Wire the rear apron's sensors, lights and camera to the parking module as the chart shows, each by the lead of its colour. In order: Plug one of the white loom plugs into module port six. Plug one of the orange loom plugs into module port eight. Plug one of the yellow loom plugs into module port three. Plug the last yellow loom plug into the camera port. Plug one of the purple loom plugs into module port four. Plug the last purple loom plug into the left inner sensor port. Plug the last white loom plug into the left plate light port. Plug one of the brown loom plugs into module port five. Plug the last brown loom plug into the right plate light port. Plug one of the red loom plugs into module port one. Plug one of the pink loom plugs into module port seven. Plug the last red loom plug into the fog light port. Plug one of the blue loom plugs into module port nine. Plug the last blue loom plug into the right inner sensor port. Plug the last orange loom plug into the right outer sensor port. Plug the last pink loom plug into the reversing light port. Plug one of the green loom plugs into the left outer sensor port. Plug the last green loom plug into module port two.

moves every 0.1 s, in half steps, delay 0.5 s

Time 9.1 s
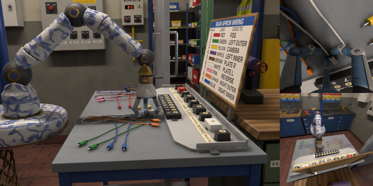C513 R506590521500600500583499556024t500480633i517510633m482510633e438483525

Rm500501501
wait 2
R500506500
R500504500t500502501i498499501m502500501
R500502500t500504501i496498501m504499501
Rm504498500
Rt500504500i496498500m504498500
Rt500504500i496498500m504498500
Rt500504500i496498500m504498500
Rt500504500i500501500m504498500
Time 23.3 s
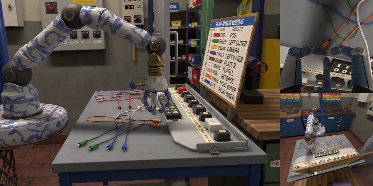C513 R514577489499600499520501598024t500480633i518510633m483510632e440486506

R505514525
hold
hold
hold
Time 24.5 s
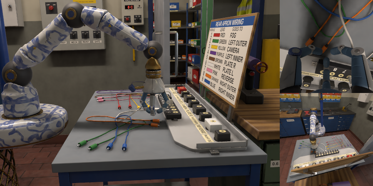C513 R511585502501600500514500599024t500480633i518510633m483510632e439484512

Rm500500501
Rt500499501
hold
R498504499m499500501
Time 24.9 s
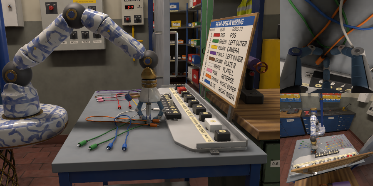C513 R509591503501600500512500599023t500481632i517510632m483510632e440485512

R498502499t500502501i498499501m502499501
Rt500504501i496498501m504498501
Ri496497500
Rt500504500i496497500m504498500
Rt500504500i496497500m504497500
Ri496498500m504497500
Rt500499500i496498500m504497500
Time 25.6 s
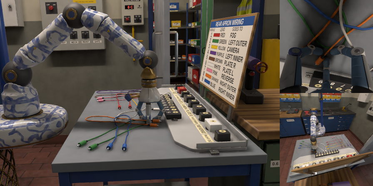C513 R509591503501600500512500599021t500482632i516510632m484509632e440485512

Ri496497500m504497500
Ri496497500m504497500
Ri496497500m504498500
Ri496498500m499501500
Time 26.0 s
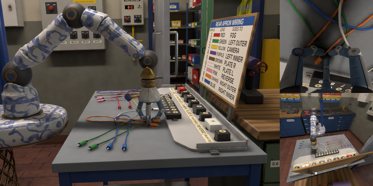C513 R509591503501600500512500599010t500487632i511507632m489507632e440485512

Ri496498500
Ri495497500m499501500
hold
Ri496497500
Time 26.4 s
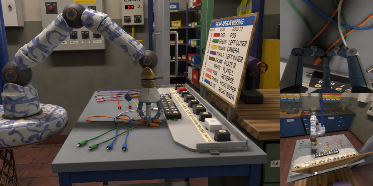C513 R509591503501600500512499599005t500485632i507504632m493504632e440485512

Rt500501500i499499499m501500499
Rt500504499i496498497m504498498
Rm505498497
hold
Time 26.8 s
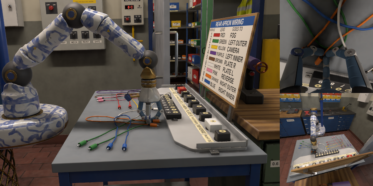C513 R509591503501600500512499599004t500485632i505503633m491504632e440485512

R501498498
R501492498
R500482500m504498498
R500476500t500502499
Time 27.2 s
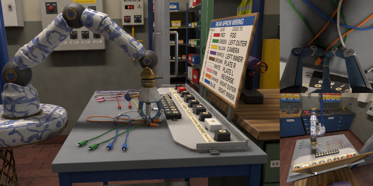C513 R509591503501600500512499599003t500486632i504502632m491504632e440485512

R500468500
R500464500
R500476500
hold
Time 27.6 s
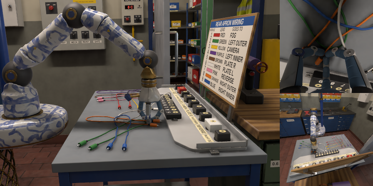C513 R509590503501600500512500599003t500486632i504502633m491504632e439484512

R500500500
hold
hold
hold
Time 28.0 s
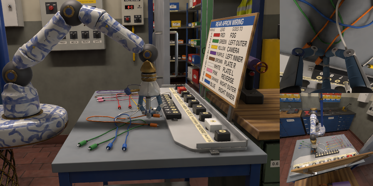C513 R509583503501600500512500599003t500486633i504502633m492504633e437482512

R502464501500498500500
R506428502497494501500
R509420504491478499500
R512434508482460498500
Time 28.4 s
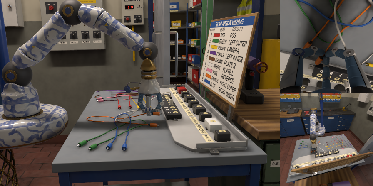C513 R509583503501600500512500599003t500486633i504502633m491504633e437482512

R517442511472442498500
R520448516466428501500
R528460519461422505500
R533470520457420510500
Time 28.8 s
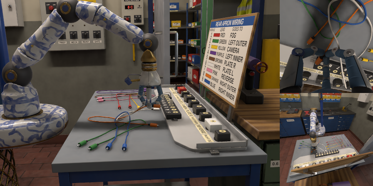C513 R510571503501600497504502600003t500486633i504502633m492504633e434478513

R534478521455420516500
R537482523453422519500m505498497
R540488523451426525500t500503498
R541490521450430531500e527538550
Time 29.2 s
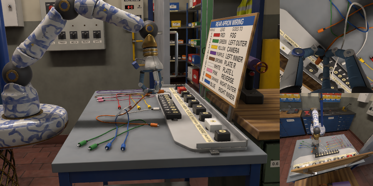C513 R514559506508597476456525586003t500486633i504502633m491504633e431477519

R544492520449434536500
R546490522448438537500
R550490519454448536500
R550492515460456533500
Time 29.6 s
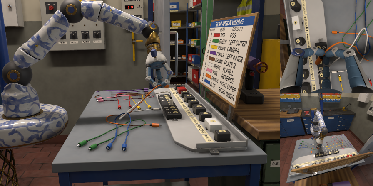C513 R523555510516585450414536535003t500486632i504502633m492504633e435481527

R548504504471472524500
R547516495483484515500e538570501
R537526484490490508500e535556473
R511540466493494503500e515512460
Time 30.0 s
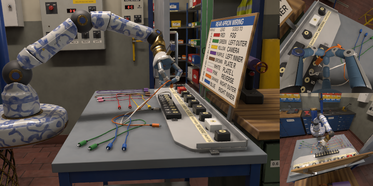C513 R533552514522568430402513482003t500486632i504502633m492504633e443493537

R486548457
R477542463
R481530475
R491514489t500502499m504498498
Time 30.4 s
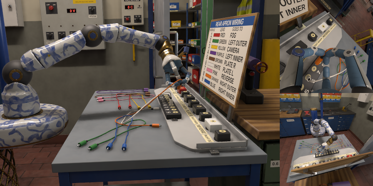C513 R543555513524560424406495467003t500486632i504502633m492504633e451507537

hold
R498500499
hold
hold
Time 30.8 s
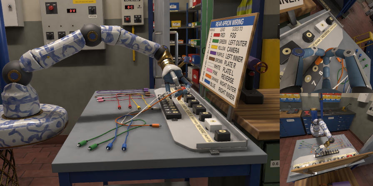C513 R539564505525559423406495466003t500486632i504502633m492504633e450502531

hold
hold
hold
hold
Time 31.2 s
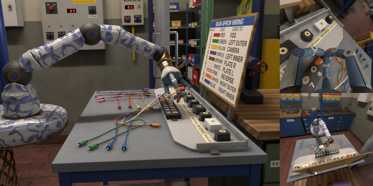C513 R539564505525559423406495466003t500486633i504502633m492504633e449502531

hold
R490514510
R485526519
R487528513
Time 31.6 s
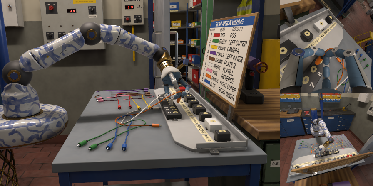C513 R539564505525559423406495466003t500486633i504502633m492504633e449502531

R492524502
R493524495
R494522498502500501500
R496512502508500503500
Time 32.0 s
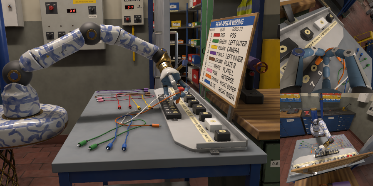C513 R537567507525559423406495466003t500486633i504502633m492504633e449502532

R494502508512500503500
R494494515518500505500
R494492523523500509500
R494496523526500508500
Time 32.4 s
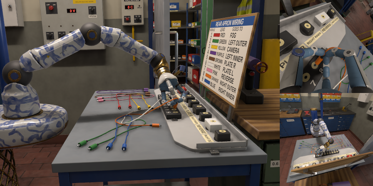C513 R536573507525559423406495466003t500486633i504502633m492504633e449503532

R494496523526500508500
R493498522523500509500
R495500518520500506500
R498500511512500503500t500503498i495498497m504498497
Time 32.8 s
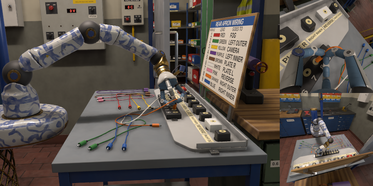C513 R535572510522569431406495466003t500486633i505502633m492504633e449500529

R499500504506500502500
hold
hold
hold
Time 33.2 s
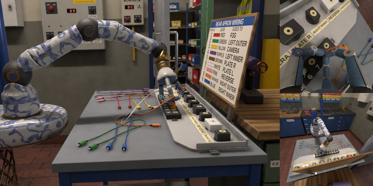C513 R533572515518581444406497465002t500486633i504502632m492504633e448497525

hold
hold
R500508500t500505497i492496495m507496495
R500514500t500508495i488494491m511494491
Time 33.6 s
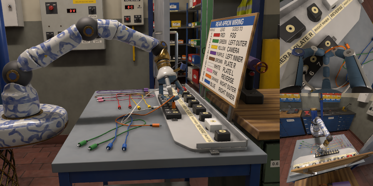C513 R533572515518582446406497465002t500486633i504502632m492504633e448497525

R498518499t500509495m512493491
R495520497t500509494i488494490m512493490
R497524493i487493489m513492490
R501524491t500510494i486493489
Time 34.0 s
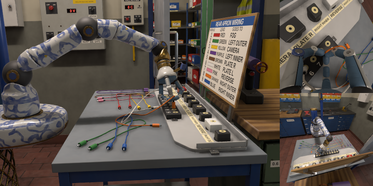C513 R533572515518582446406497465002t500486632i504502632m492504633e448497525

R507524493m512492490
R507522497
R503522502
R499520504
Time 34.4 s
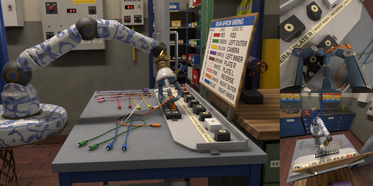C513 R533573515518582446406498465002t500486632i505501632m494504632e448497524

R495520504
R492520502
R494520498
R498520496
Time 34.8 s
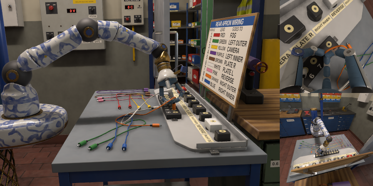C513 R534574515519582446406498465001t500486632i505501631m495505631e449499524

hold
R501520498
hold
R498520499
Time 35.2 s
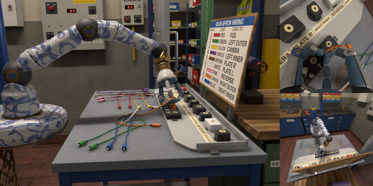C513 R533574515519582446406498465002t500486632i506500631m495504631e448498524

hold
hold
R496512499
R492506497
